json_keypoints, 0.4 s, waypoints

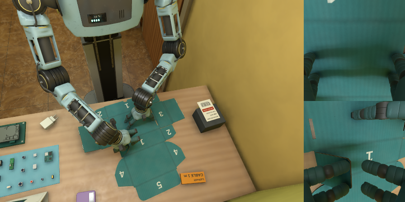R 498 -44 48, 0 43 -90, 1 90 43, 14, tips 19 -13 108, 19 17 109, -19 17 109, -19 -15 108. L 397 48 14, 0 0 -100, 1 100 0, 112, tips 18 66 131, 19 -68 130, -19 -67 131, -19 66 131. Base. Camera 767 -147 915, -43 28 -86, 39 92 11
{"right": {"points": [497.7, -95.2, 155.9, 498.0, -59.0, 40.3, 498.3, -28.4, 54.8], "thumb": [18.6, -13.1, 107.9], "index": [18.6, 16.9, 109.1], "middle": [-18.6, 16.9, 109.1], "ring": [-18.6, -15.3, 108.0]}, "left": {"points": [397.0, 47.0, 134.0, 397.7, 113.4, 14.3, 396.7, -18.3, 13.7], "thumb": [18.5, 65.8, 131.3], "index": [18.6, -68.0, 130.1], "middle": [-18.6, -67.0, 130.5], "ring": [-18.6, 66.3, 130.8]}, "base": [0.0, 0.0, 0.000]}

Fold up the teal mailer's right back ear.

{"right": {"points": [498.3, -80.3, 127.5, 498.9, -42.2, 12.1, 499.2, -7.9, 29.9], "thumb": [18.6, -17.6, 109.9], "index": [18.6, 17.2, 108.6], "middle": [-18.6, 17.2, 108.6], "ring": [-18.6, -17.3, 108.7]}, "left": {"points": [397.1, 47.3, 125.0, 397.6, 108.8, 5.1, 396.1, -13.7, 4.9], "thumb": [18.5, 62.3, 132.7], "index": [18.6, -64.0, 132.1], "middle": [-18.6, -65.6, 131.2], "ring": [-18.6, 59.3, 133.8]}}
